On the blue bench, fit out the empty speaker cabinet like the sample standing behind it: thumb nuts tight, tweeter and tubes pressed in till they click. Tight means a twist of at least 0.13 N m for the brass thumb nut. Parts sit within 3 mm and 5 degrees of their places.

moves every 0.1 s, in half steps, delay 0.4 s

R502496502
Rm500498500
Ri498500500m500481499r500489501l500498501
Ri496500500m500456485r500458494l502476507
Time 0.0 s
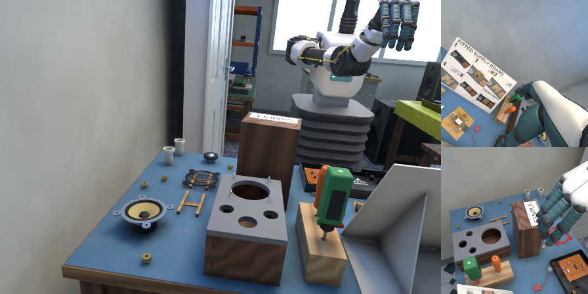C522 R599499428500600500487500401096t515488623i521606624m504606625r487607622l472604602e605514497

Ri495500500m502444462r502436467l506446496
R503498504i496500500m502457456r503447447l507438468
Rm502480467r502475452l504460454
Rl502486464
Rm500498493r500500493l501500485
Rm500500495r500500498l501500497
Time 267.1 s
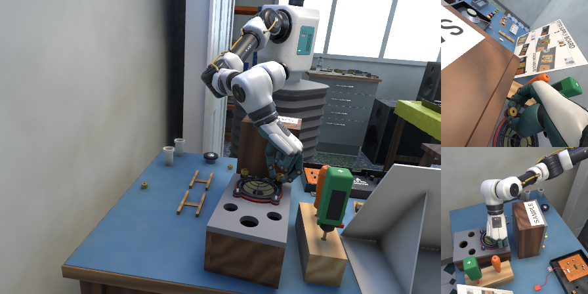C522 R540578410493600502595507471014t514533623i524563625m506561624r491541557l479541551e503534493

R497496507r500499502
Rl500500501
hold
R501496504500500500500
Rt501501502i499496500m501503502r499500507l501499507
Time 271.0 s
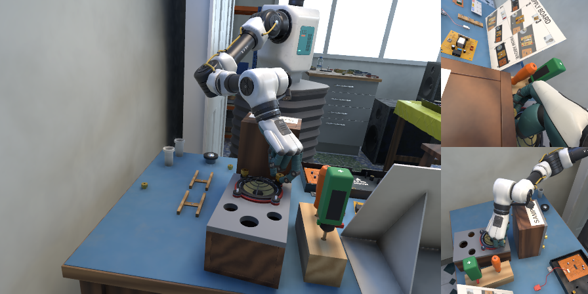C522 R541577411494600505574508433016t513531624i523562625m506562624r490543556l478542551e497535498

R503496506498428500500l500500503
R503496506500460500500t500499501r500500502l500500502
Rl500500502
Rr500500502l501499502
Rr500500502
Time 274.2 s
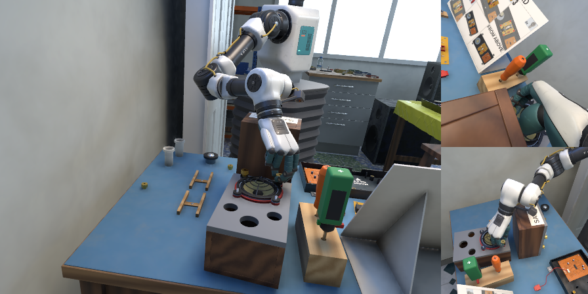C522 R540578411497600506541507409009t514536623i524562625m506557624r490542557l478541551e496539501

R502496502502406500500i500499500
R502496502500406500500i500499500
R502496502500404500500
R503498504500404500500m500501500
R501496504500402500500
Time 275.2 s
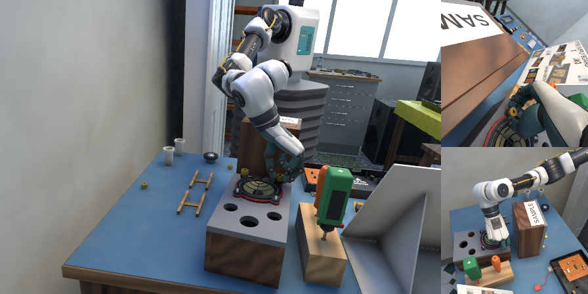C522 R540578410493600500600507501014t513534623i524564626m506561624r491541557l479541551e514533486

Rt501501500m500499500
hold
Rt502501502i500495500m501503502r499499509l500498508
R499494504500502500500t503510498i499493498m500497499r499500507l500498507
R499494504498510500500t503519493i498489496m500492496r499501503l500500503
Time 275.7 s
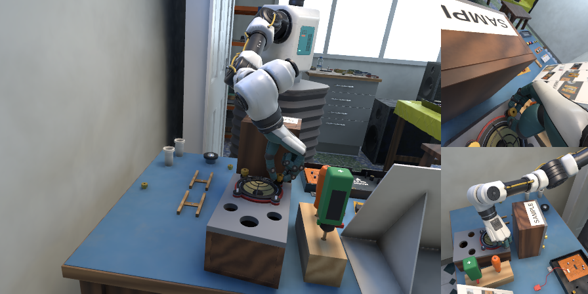C522 R541578410493600499598507520015t513533623i524564626m505561624r491541557l479541551e521530482

R498496502498540500500t503517493m500492496r500500497l501501498
R499496504498574500500t502516494i498490497m500492497r500500497
R499494504500592500500t502520492i498487496m500491497r500500497l501501498
R501494504500596500500t503523490i497485495m499489496r500500497l500500498
R503494504500594500500t504525489i497485494m499487495r500501497l500500498
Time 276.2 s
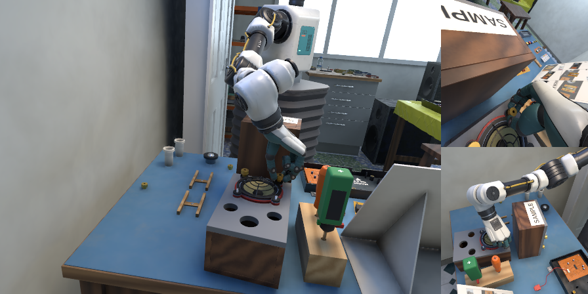C522 R540578410493600499598507518010t515535623i524561625m506560624r490540564l478539558e520530482

R503494504498594500500r500501497l500500498
R500494502498592498500t504521491i498487495m500491496l500501498
R500496502500592498500t504519492i498489496m501492496r500501498
R500494502500576498500t503512496i499493498m501496498l500501498
R502494502500544500500t503507498i499495499m501497499r500501499l500501499
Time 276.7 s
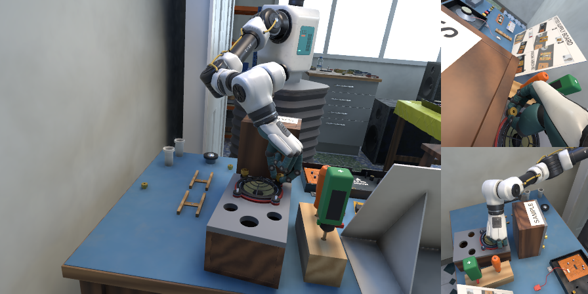C522 R540578411493600504588508453007t513537623i524559625m505559624r490541559l479540553e500535495

Rt502506498i499496498m500497499
Rt502505498i499495498m500497499r499501499
Rt502505499i499496499m500498500
Rt502507498m500497499
Rt503511497i498494498m500496498
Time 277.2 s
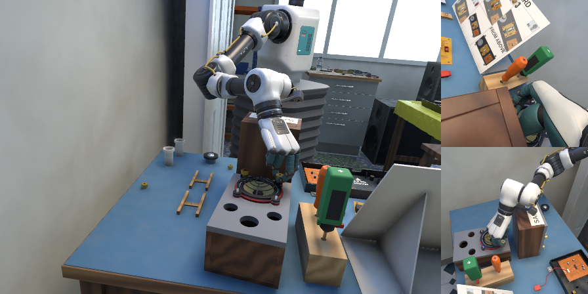C522 R541578411497600506542507410009t514536623i524560625m506559624r490542556l478542551e496538501

Rt502510497
Rt502508498i498495498
R502494502m500497499
hold
hold
R500494502500498500500t502506498i500497499m500498499
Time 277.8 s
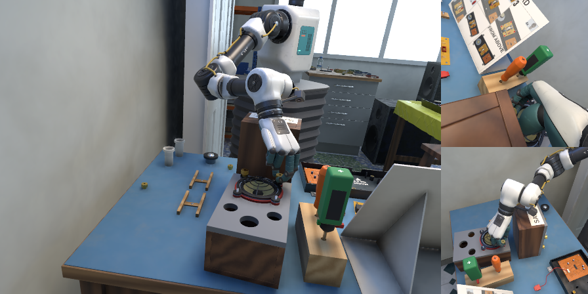C522 R541578411497600506542507409009t514535623i524560625m506559624r489543556l478542551e496539501

R500494502500492500500t501502500i500499500m500499500
R500494502500464500500t500499500i500501500m500501500
R500496502500434500500t500497500i499503500m500503500
R500496502500412500500
R500496502500406500500
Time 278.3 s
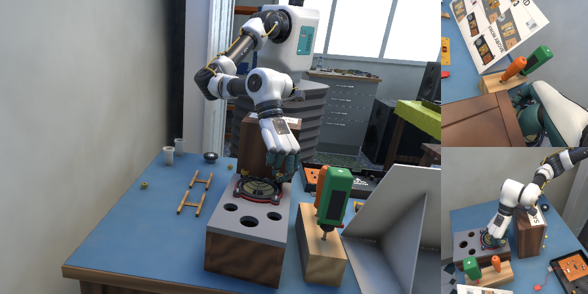C522 R541578411497600507543507410010t514535624i524560625m506559625r489543556l478542551e496539501

R500496502500404500500
R502496502500404500500
R502496502500404500500
R500496502498402500500
R503496504498420500500
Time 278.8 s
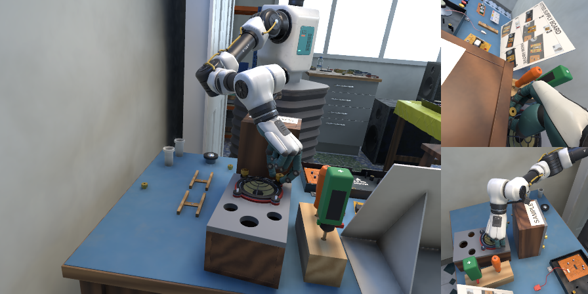C522 R540577411494600504585508449016t514532624i523564625m506562625r489543556l478542551e498535496

R503496506500456500500
hold
Rt500499500i501500500r500499504l500498503
Rt501498500m500501500l500499503
Rr500498507l501498506
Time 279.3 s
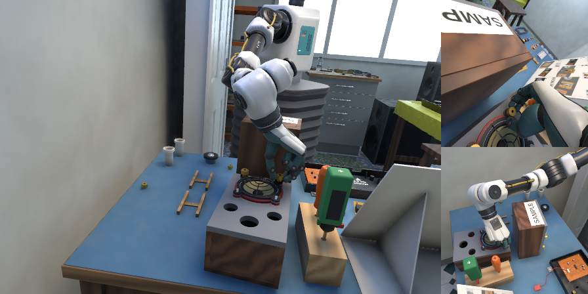C522 R541578410493600499598507518016t514532624i523564625m506562625r489543556l478542551e519531483

hold
Rt501504500i500498500m500499500r500499506l501499505
R501496504500504500500t502519494i498491497m500492497r500500502l501500502
R499496504498524500500t504534485i497483494m499484493r500501498l500500499
R497496505498558500500t506541476i496477490m499480489r500500497l501500497
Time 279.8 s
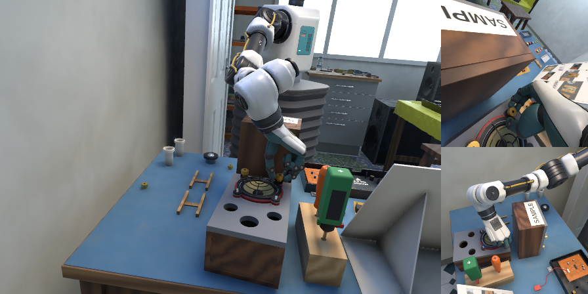C522 R541577410493600499598507520018t515530624i524563625m506563625r490541561l478540555e521530482

R499496506498586500500t506537479i497479491m499485492r500500497
R501494506500596500500t506529486i498479492m500492497r500500497l501501498
R503494506500596498500t505527487m501495498l500501498
R505494505500594498500i499482493r500501497l500500498
R505496505498596500500t505523490i498485495m501496499r500501497l500500498
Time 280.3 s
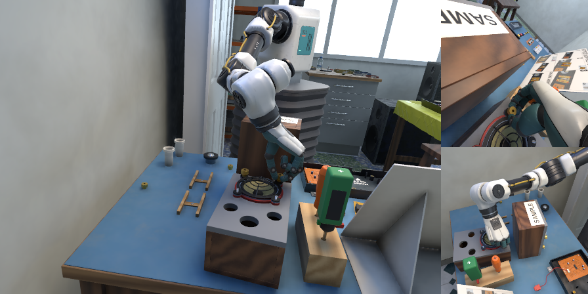C522 R540578410492600500600508497005t514538622i520562625m505554621r490541562l479540556e515532485

R505496505500594500500t505516494i498488496m500499500l500501498
R505494505498586500500t505511496i498491497m500500501r500501497l500501498
R505496503500556500500t506508498i498493498m500501501
R504496501498526500500t506505499i499494498m501502501r500501498l500501499
R504496501t506504499i498495498
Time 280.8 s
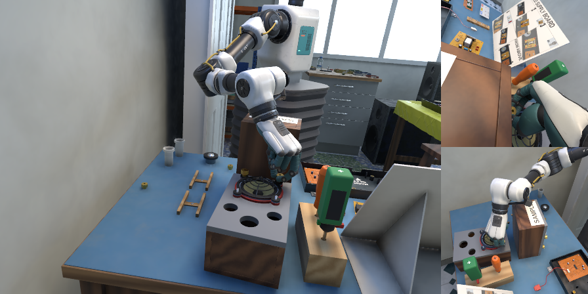C522 R540578411495600505568507427005t512538622i524561625m506556623r490542558l479540553e496535498

R505496503500500500500i499494498m501502501
Rt505507498i498493498
Rt505511497i498491497m500499500
Rt505513496i498490497m500498499
R504496501500498500500t502506498i499495498m500499499
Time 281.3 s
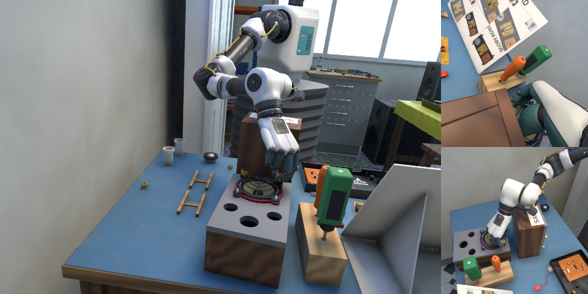C522 R540577411497600506541506409009t514536623i524562625m506557624r490543556l478542551e496538502

R504496501500496500500t500499500i501500500m500501500
R505496503500476500500t500497500i500503500m500503501
R505496503500444500500m500504501
R504496501500418500500t501498500
R502498502500406500500i500499500
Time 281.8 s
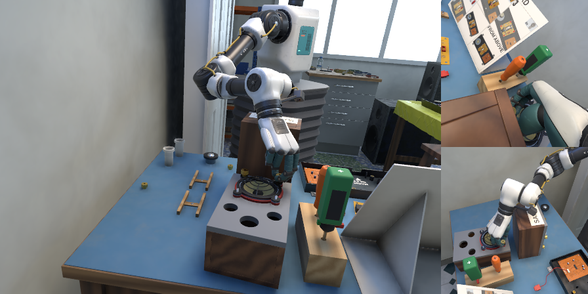C522 R540578411497600506542507409008t514536623i524562625m506557623r490543556l478542551e496538501

R502498500500404500500i500499500
R500496502500404500500m501500500
R500496502500404500500
R500496502500404500500
R502496502500412500500m500499500
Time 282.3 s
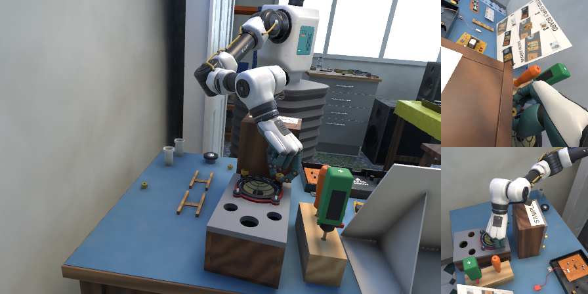C522 R541578411494600504582507443015t514533623i524564625m505561624r490543556l478542551e497535497

R503494504500442500500
R501494506
hold
hold
Rt500501500
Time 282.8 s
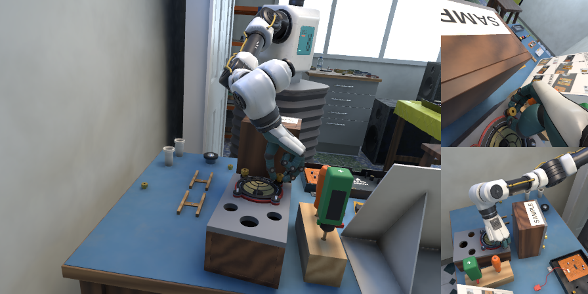C522 R541578410494600499599506514014t514533623i524564625m506561624r490543556l478542551e517532484

hold
Rt501499501i500498500m500502501r500498510l501497509
Rt502512497i499493498m500495498r500498509l501497507
R501496504500512500500t503520492i498489496m499491496r500499504l501499503
R499498504498544500500t503519493r500500497l501501498
